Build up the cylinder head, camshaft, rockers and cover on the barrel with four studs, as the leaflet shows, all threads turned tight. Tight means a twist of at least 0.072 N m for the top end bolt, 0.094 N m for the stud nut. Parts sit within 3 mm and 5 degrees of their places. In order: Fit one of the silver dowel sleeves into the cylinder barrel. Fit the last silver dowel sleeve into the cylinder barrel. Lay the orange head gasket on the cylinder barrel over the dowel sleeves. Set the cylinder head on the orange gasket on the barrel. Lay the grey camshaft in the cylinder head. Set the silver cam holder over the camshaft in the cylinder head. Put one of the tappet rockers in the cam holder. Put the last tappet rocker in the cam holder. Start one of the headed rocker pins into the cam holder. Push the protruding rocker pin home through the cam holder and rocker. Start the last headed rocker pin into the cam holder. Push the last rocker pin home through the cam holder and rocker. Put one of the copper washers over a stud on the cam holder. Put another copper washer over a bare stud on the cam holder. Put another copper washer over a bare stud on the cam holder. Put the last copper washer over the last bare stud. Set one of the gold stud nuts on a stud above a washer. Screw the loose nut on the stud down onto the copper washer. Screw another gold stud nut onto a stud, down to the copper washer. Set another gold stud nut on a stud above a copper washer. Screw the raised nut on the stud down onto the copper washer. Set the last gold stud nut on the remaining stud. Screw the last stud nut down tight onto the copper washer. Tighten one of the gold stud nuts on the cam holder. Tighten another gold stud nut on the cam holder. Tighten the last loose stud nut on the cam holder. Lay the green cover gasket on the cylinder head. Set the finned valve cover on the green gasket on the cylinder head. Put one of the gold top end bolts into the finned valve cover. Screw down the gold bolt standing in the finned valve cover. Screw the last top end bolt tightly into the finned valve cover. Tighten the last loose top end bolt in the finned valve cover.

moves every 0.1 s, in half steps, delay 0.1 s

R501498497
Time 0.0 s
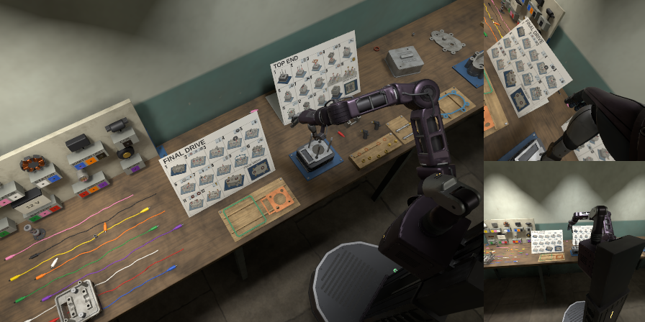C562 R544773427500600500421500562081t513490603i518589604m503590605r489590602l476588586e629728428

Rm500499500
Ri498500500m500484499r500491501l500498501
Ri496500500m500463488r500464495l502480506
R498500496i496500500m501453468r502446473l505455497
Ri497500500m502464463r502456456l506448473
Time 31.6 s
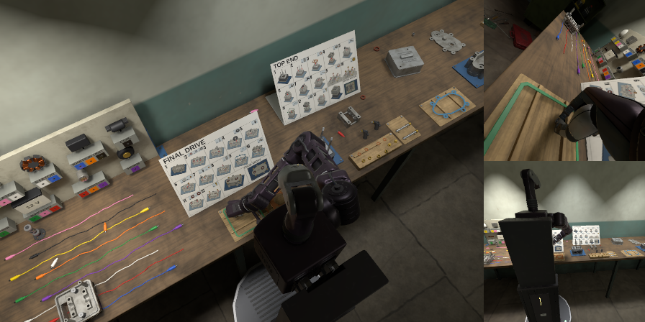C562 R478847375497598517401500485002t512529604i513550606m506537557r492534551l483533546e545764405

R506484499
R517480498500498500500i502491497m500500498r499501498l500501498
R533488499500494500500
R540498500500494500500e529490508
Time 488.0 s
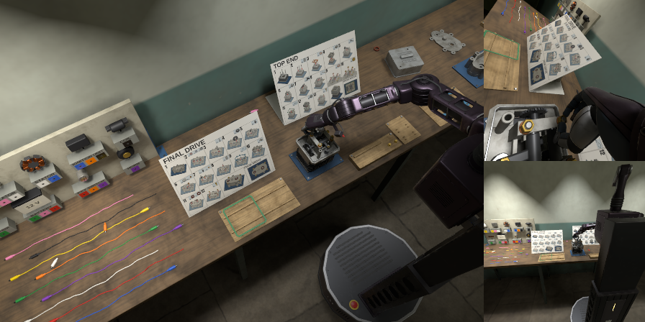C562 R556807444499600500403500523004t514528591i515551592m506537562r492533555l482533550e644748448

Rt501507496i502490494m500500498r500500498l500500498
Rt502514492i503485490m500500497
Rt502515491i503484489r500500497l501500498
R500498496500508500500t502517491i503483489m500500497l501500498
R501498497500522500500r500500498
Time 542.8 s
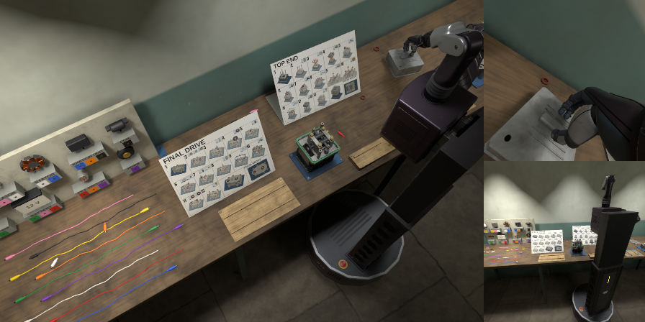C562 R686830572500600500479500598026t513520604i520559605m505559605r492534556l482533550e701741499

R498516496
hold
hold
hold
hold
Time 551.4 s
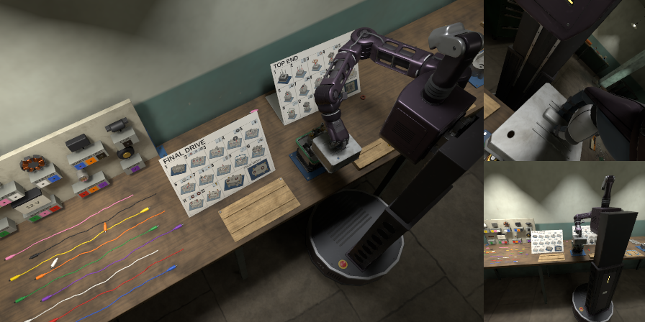C562 R574781419500600500549500413013t513526604i520552605m506552605r491536547l482535543e597735492

hold
R491498522e505490506
R481498546501498497500e514474518
R473498557e510460515
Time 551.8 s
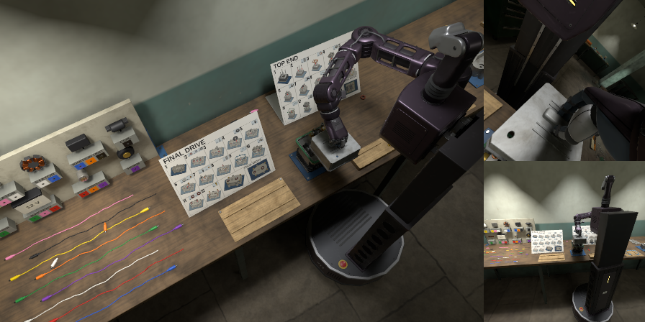C562 R573781422500600500549500413013t513527604i520552605m506552605r491536547l482535543e598734492

R467500559e509456513
R467500555501500502500e507464510
R471500549e505482506
R480504535e503488505
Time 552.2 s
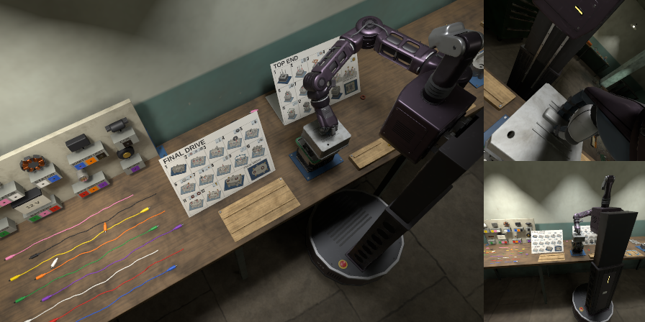C562 R566782435500600500550500413013t513526604i520552605m506552605r491536547l482535543e600726495

R488510524
R493516513e497494499
R497522504e495502496
R499526498e495510496
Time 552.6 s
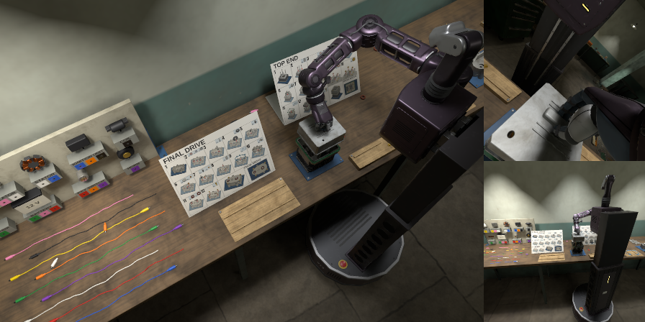C562 R563785440500600500550500413013t513526604i520552605m506552605r491536547l482535543e600725496

R501528497e495516496
R501528497e499518498
R501528497e499518498
R501522497t503525489m498488495r500501500e498512496
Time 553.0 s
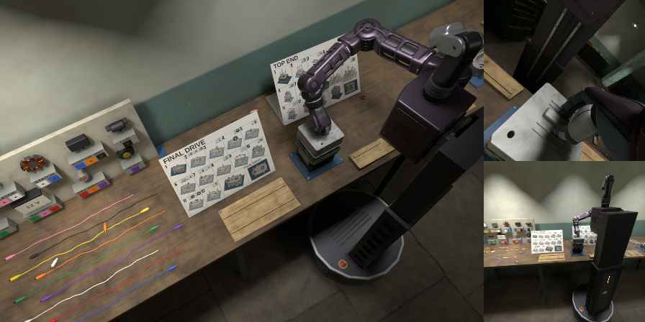C562 R563792440500600500550500413013t513526604i520552605m506552605r491536547l482535543e600728495

R501516497e498512496
R501512497e499508498
R501508497e500502500
hold
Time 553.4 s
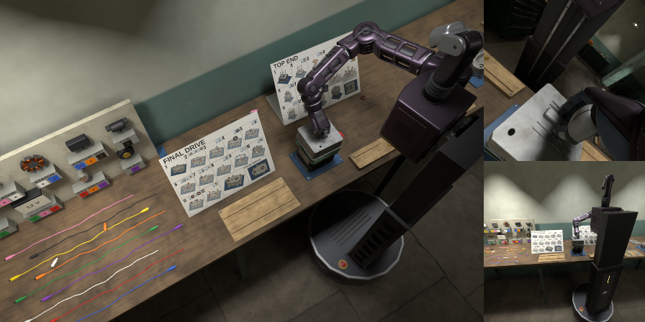C562 R563796440500600500550500413013t513527604i520552605m504551605r491536547l482535543e599731494

hold
hold
R503498496498496501500
R504498498497492499500
R502500499
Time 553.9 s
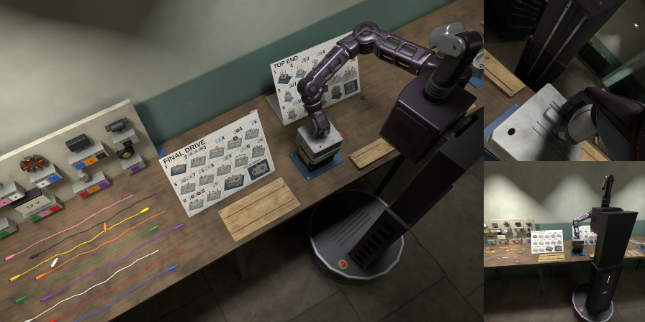C562 R563796440500600500551500414013t513527604i520552605m504551605r491536547l482535543e599731494

R501500497
R501500497
R501500497
hold
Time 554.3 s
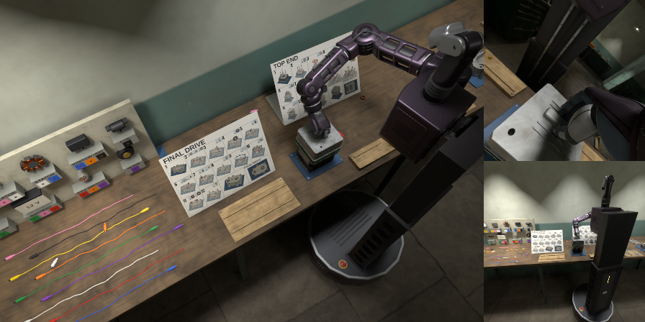C562 R563797440501600499553499415013t513527604i520552605m504551605r491536547l482535543e599732494

Rt501525489m501489495
hold
hold
R501498497499500503500t501519493i499490497m500491496
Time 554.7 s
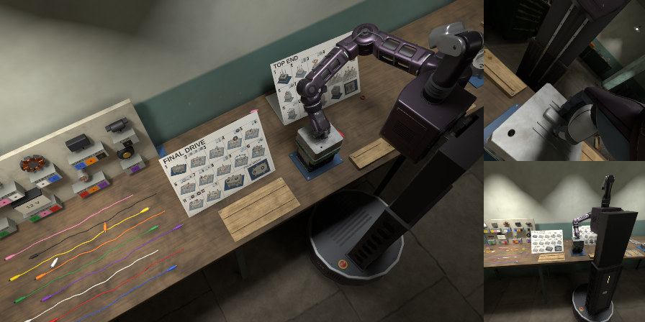C562 R563797440501600499553499415013t513527604i520552605m505552606r491536547l482535543e599733494

Rt501515495i499492498m499492497
R501500497t501512496i499494498m499494498
Rt501510497m499494498
Rt501509497i499495498m500495498
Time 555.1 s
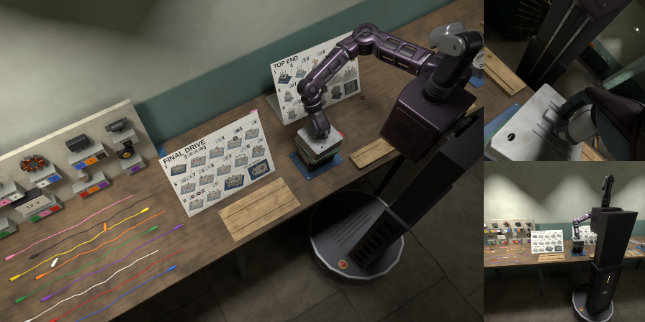C562 R563797440499600499553499415014t512526604i520552606m505552606r491536547l482535543e599733494

Rt500508498
Rt500508498i500496499m500496498
Rt500507498i500497499
Rr500500501l500500501
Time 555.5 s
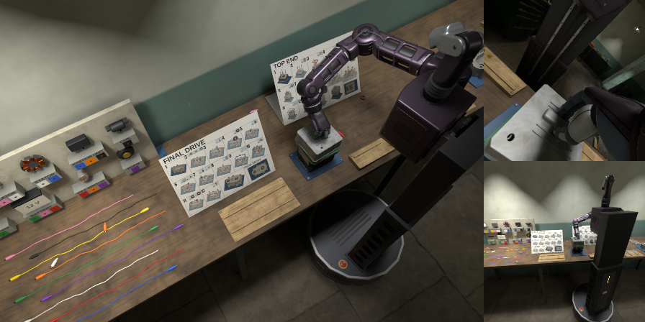C562 R563798440499600499553499415015t512525604i520552605m505552606r491536547l482535543e599733494

Rt501502500i500498500m500497500
Rm500498499r500499501
Rt500499502i500498501m500496501r500498508l501498507
Rt500501501i500497500m500495500r500498508
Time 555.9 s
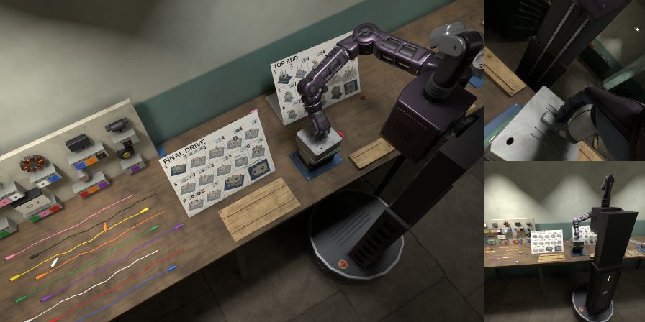C562 R563797440499600499553499415005t513531603i520548605m505549605r492536548l481535544e599732494

R500504500t500502501i500497500
Rt500505500i500496500m500494499
Ri500496500m500494499
Rt500506500
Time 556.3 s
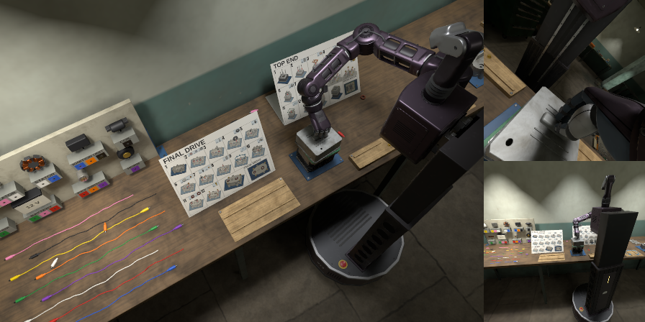C562 R563796439499600499553499415003t512531605i520545605m505547606r492534556l482533550e599732494

Rt501505499m500497499r500500499
R501508497t501507497i499497499m500497498r500500497l501500498
Rt501507498i499496499
R504506498m500498499
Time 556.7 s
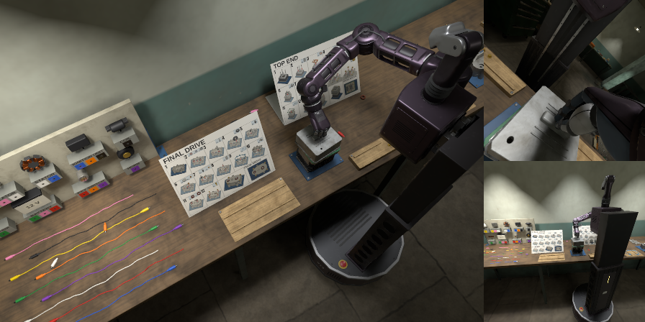C562 R563796440499600499553499415000t513537604i520543605m505541605r492534555l482533550e599732494

R504508498r500500498l500500498
Rr500500498
R503508501r500500498l500500498
Rt500499500r500501498l501501498
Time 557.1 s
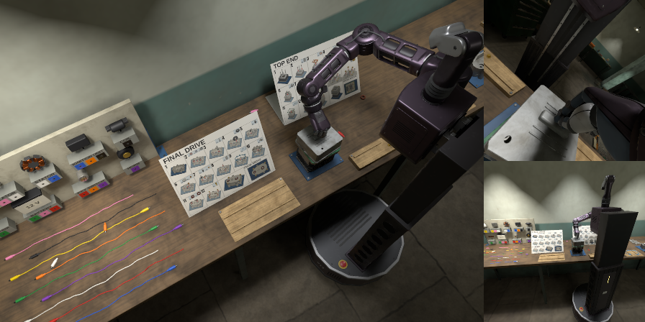C562 R563796439499600499553499415000t513542603i521541605m505540603r492534552l482533547e599732494

hold
Rr500501500
Ri499499500
Rt499500499m500500501r499500500
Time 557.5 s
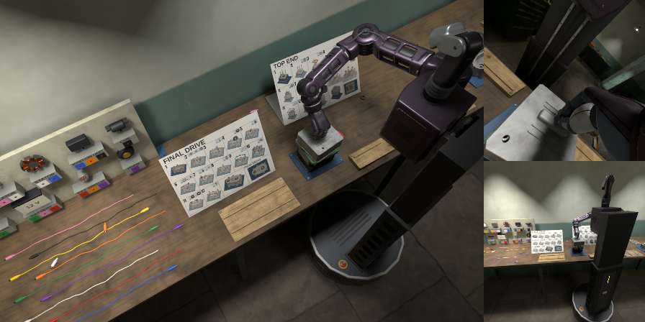C562 R563797439499600498553499415000t513541603i520540605m505539603r492535550l482534546e599732494

Rt499499499i500499500
Ri500499500m500501501r500500499
Rt499498500
Rt499499500
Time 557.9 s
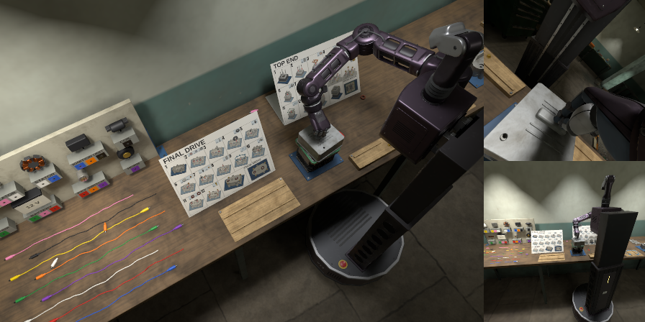C562 R563797439499600499553499415000t513541602i521540605m504539604r491535550l482534546e599732494

hold
Rt500500499i500501500m499500500
hold
Rl500500499
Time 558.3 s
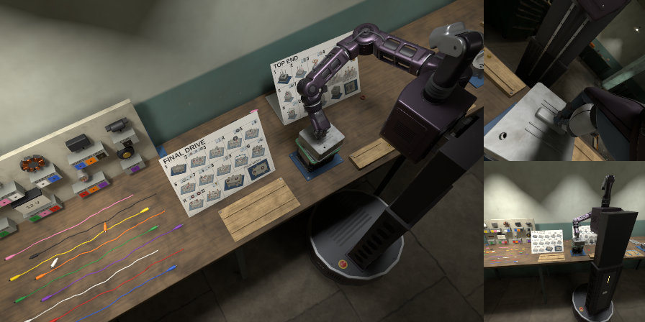C562 R563797440499600499553499415000t512541602i521539605m503540605r492535550l482534545e599732494

Rt500499500
Rt500499500m501500500
hold
Ri501503501
hold
Rt499499499
hold
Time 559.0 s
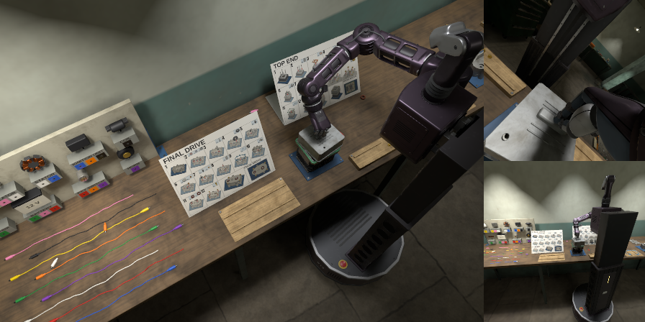C562 R563797440499600499553499415000t512540601i521539605m503540605r492535550l482534545e599732494

hold
Rt500499500
hold
hold
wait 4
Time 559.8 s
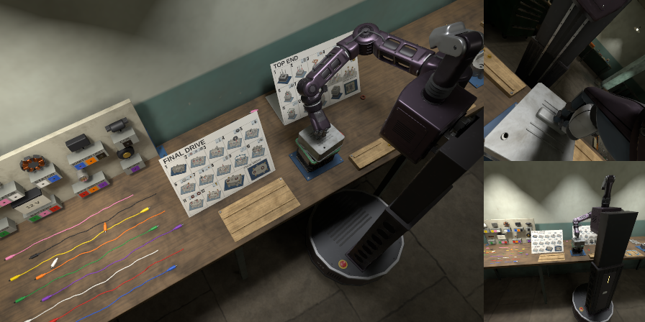C562 R563797440499600499553499415000t512539601i522540605m503541605r492535550l482534545e599732494

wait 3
R502498499m499501500
R502488499500504500500t499493502i501506502m500506502r500500501l501500501
R504488498500518500500t499481502i502516502m499517502r500499504l501499504
R505494497500530500500t499474502i501523502m500524502r500500503l500499503
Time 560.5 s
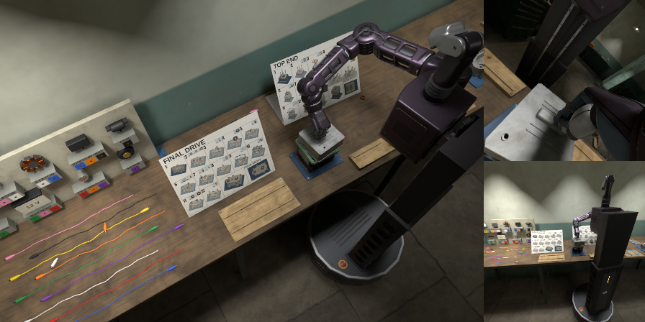C562 R563795440499600499552499414000t512538601i522541605m503542605r492535550l482534545e600732495

R506500499500534500500t500479501i500518500m500519500r499500503e522492520
R506502499500534500500i499513498m502511499l500500501
R506502499500536500500t501496500i498506498m502503499r500499502l500500501
R506502499500536500500r500500501l500500501
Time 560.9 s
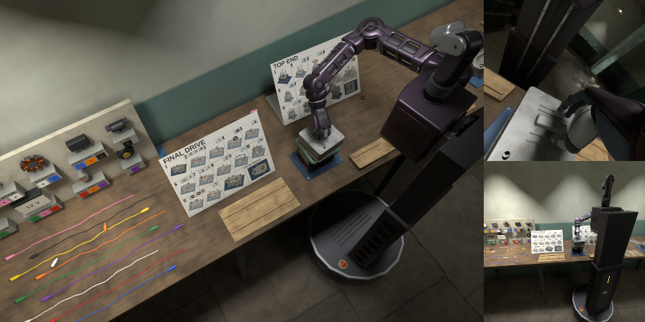C562 R564795440499600499530499405038t511514603i522562607m503565606r491534554l482533548e604730499

R504500500500534500500t501500501r500500501l500500502e520482517
R504500498500534500500r500500501
R505500497502536499500
R506500499502534499500t501501500i499499499m501499499
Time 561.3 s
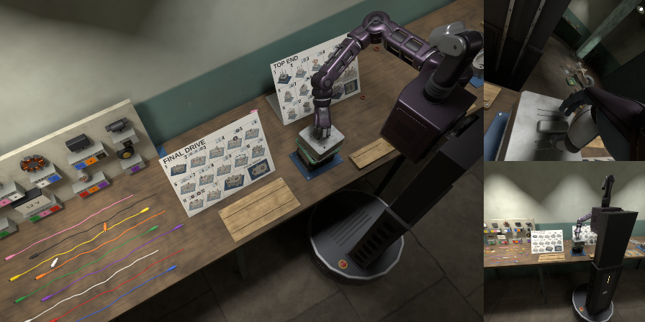C562 R565795440499600499504499400041t512513604i521565606m505566606r491534555l482533550e609727503

R504500498500520500500t501501500
hold
hold
hold
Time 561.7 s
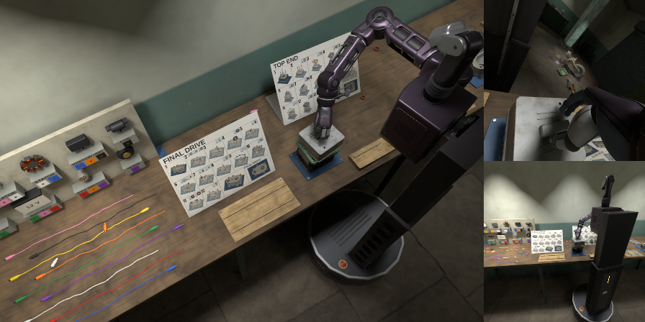C562 R566795440499600500488500401039t513513604i520564605m506565605r492534556l482533550e611724504

hold
hold
R499504498497496499500
R497510499496492500500
R497512499496492500500
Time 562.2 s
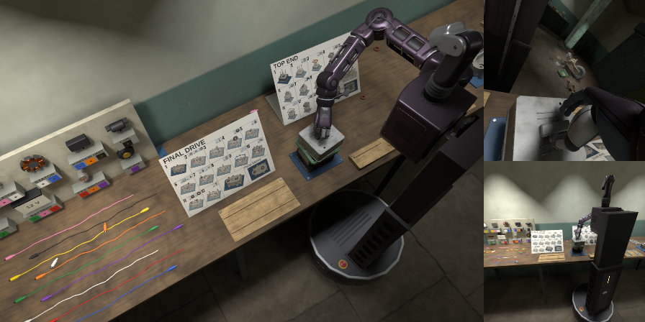C562 R566796440500600498490498401039t513514604i520564605m506565605r492534556l482533550e611725504

R498510501497492499500
R499510498497494499500
R499510498
R499508498
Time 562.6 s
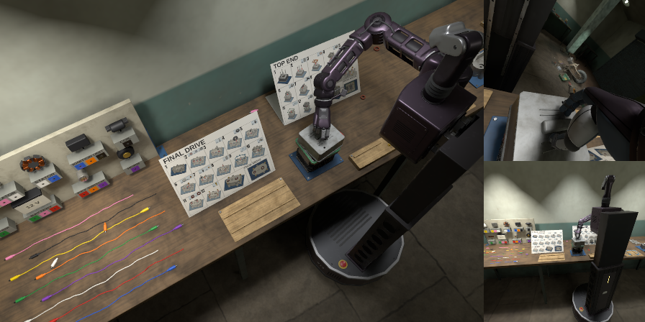C562 R566798441500600496495496400039t513514604i520564605m506565605r492534556l482533550e611730504

R499508498
R499506498501504502500
R501502497500510500500
R501500497500512500500
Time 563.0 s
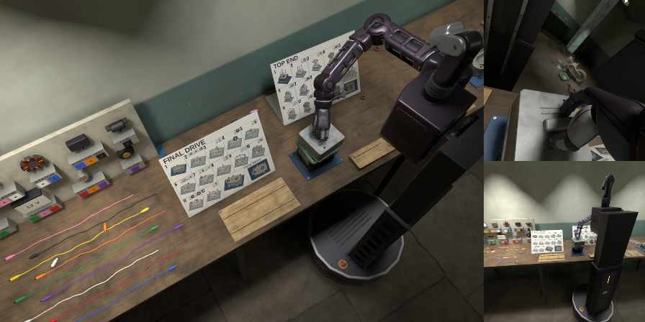C562 R566800441499600496493496400039t513514604i520564605m506565605r492534556l482533550e611731504

R501500497500512500500e501486502
R499500498500510500500
R498500496500510500500
R498500496500508500500
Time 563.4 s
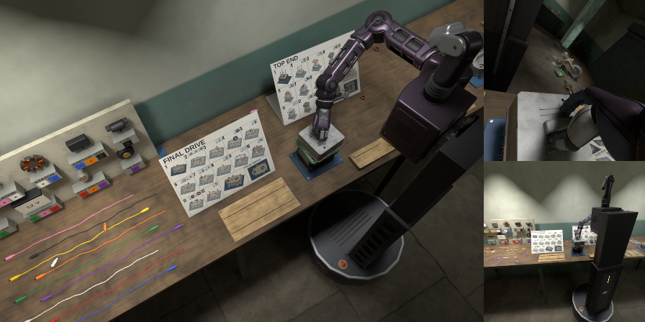C562 R566800441499600496484496401039t513514604i520564605m506565605r492534556l482533550e612729505

R498500496500508500500
R496500497500508500500
R496500497500506500500
R498500496500506500500
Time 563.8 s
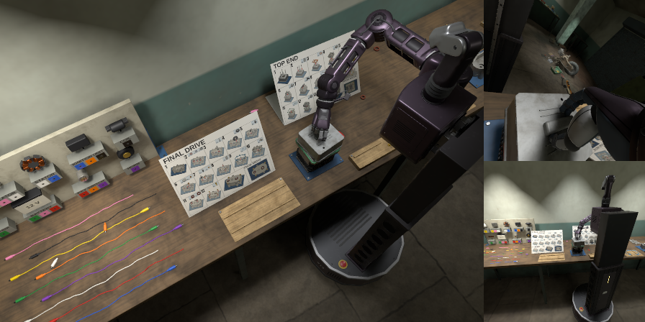C562 R565800440499600496479496402039t513514604i520564605m506565605r492534556l482533550e612728505

R498500496500506500500
R495500496500506500500
R495500496500506500500
hold
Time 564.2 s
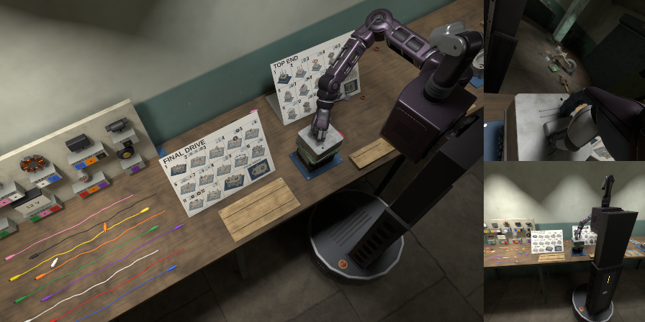C562 R565800440499600496474496403039t513513604i520564605m506565605r492534556l482533550e612727505

R499500498500502500500
hold
hold
R501498497501502502500
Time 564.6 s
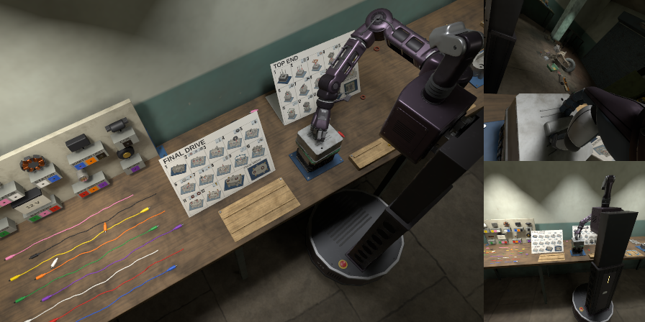C562 R564800440499600496473496404039t513513604i520564605m506565605r492534556l482533550e612726505

R498498496501504502500
R498500496500504500500
R500500496500504500500
R501500497500504500500
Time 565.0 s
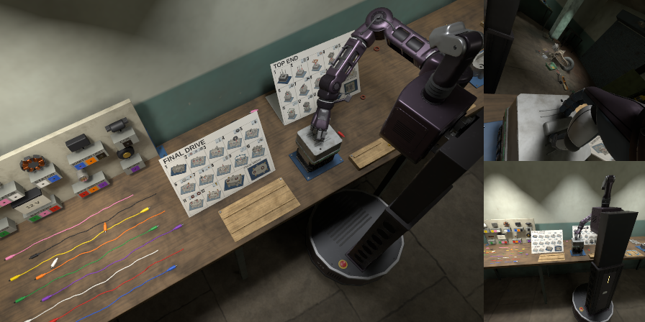C562 R564800440498600496470496405039t513513604i520564605m506565605r492534556l482533550e611725505

R499500498500504500500
R498500496500504500500
R498498496502504499500
hold
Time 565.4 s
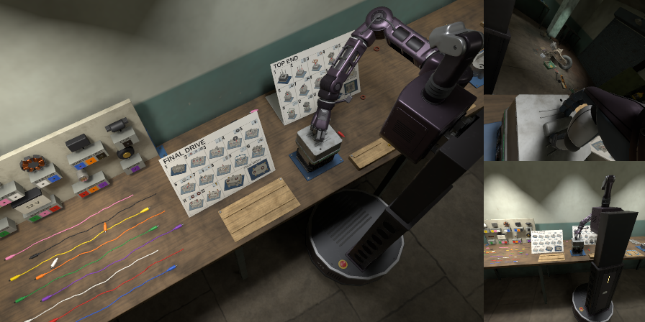C562 R564800440498600496468496405039t513513604i520564605m506565605r492534556l482533550e611725504

R501500497m499500500
hold
Rt500501501
Rm500499500
R499500498t500495500i500507500m500506500
Rt500494500m500507500
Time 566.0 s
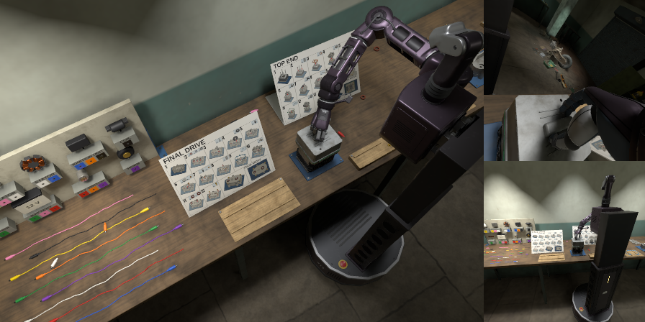C562 R564799440499600497467496406040t512513605i520564605m505565605r492534556l482533550e611724504

Rm500507500
Rm500502500
R501492497e511514508
R501480497t501500500m500499500e514508511
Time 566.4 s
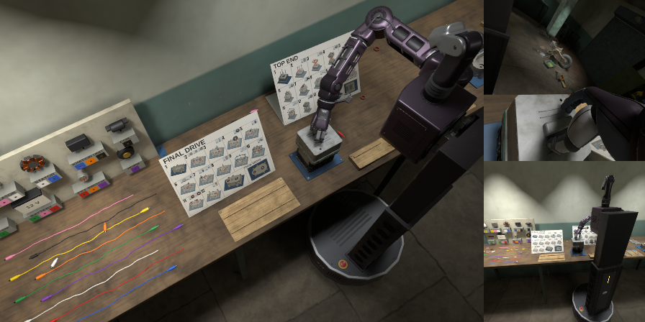C562 R564799440499600497467496406052t512507605i520571605m505572605r492534556l482533550e611724504

R499464498m500499500e510482506
R499450498e505468502
R500456496500500500500e505472502
R500478496e503486501
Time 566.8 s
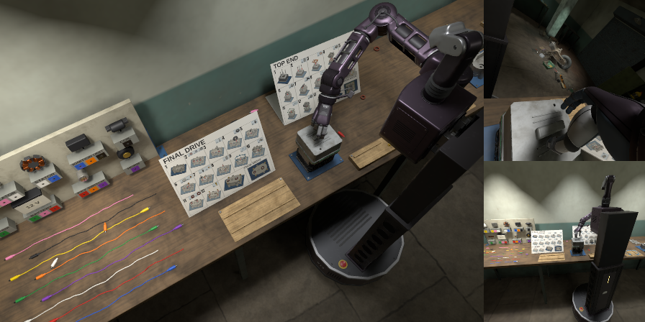C562 R564791440499600497467496406051t513507605i520571605m505571605r492534556l482533550e613721506

R499494498e504496503
Re500500500
hold
Ri500501501m500499500
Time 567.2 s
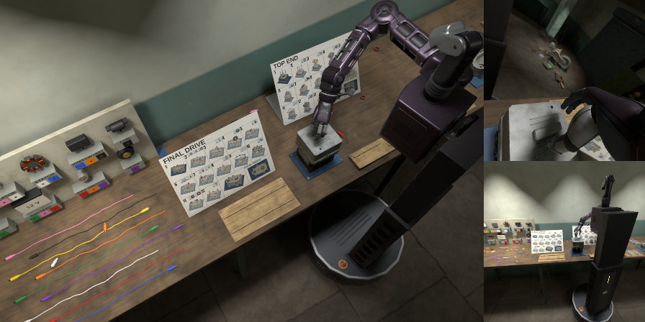C562 R564789440499600496467496406051t513507605i520571605m505571605r492534556l482533550e614719506

Rt500496500i499505501m499491498
Rt500489500i496512500m499473482
Rt500484499i494515499m500468467
Rt500486498i494512498m501477463
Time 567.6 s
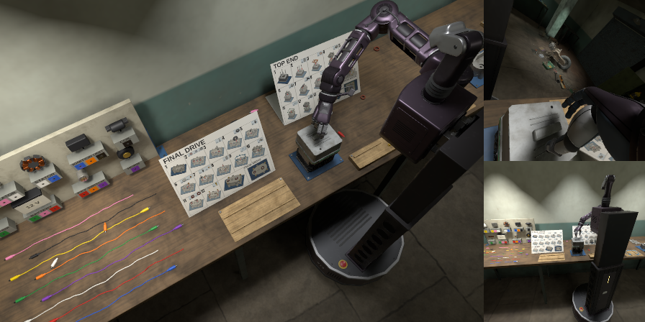C562 R564789440499600496467496406053t513501605i517580606m504552596r492534556l482533550e614719506

Rm501491475
hold
Rm500500496
hold
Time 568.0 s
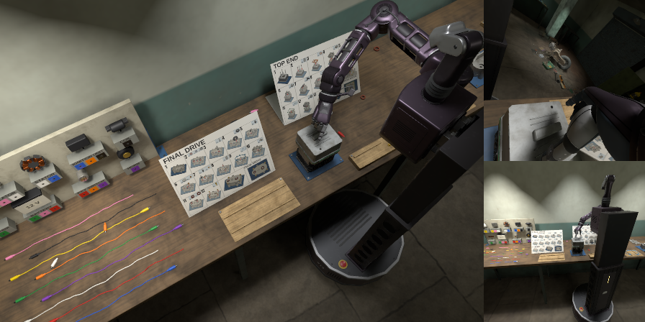C562 R564789440499600496467496406059t513490603i513587605m505537563r492534556l482533550e614719506

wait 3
B498501499
B489504495
B477509489
R503498489i500502499 B465513484
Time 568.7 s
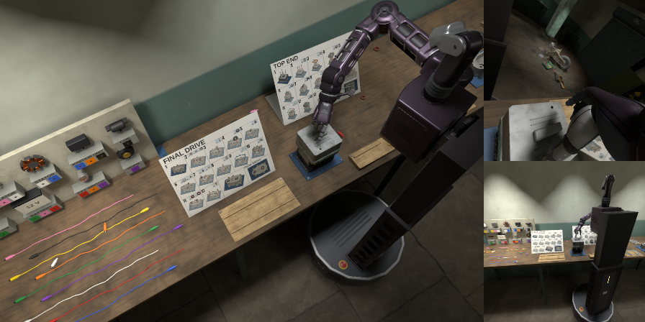C562 R565790439499600496466496406060t513490603i513587605m505537563r492534556l482533550e615719504

B456517479
B449520475
B445522473
B444523473
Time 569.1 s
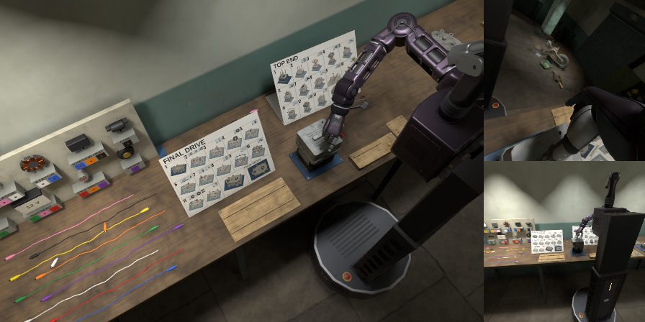C562 R574789424498600496461496408059t513490603i513585605m505537563r492534556l482533550e627719486

B446522474
B449520476
B457516480
B468512484
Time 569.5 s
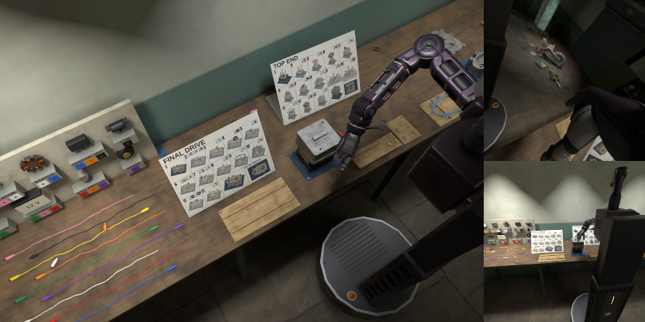C562 R583789403498600497453496412059t513490603i513585605m505537563r492534556l482533550e642719462

B479508490
B491504496
hold
hold
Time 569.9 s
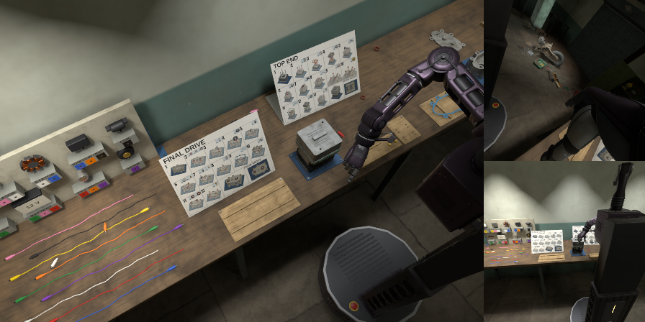C562 R587789394498600497450496413059t513490603i513585605m505537563r492534556l482533550e647720451

hold
hold
hold
hold
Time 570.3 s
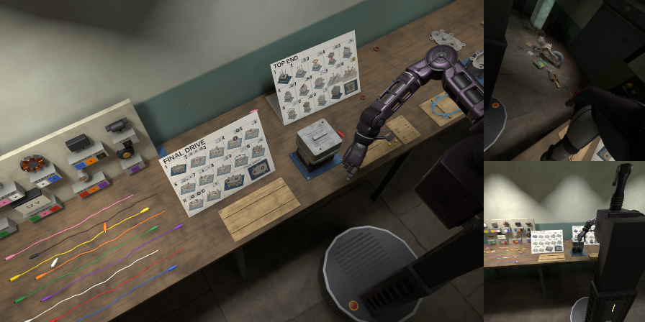C562 R587790396498600497450496413059t513490603i513586605m505537563r492534556l482533550e647719452

hold
hold
hold
hold
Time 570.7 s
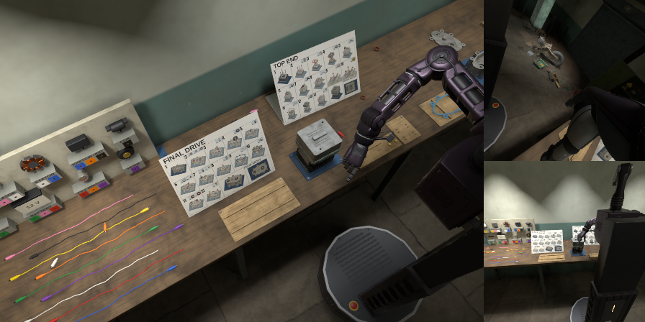C562 R587790396498600497450496413059t513490603i513586605m505537563r492534556l482533550e647719451

hold
hold
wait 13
R536510531502514499500t500509502i500494501
R574518566502530499500t500517502i500488501
